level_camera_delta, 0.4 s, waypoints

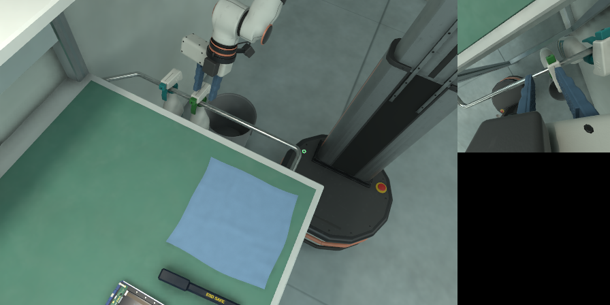R 15 689 521, -15 95 -26, -80 4 60, 38. Camera 1523, 8 89 46, 100 -9 0

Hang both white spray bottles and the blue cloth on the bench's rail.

R510490450502531492497
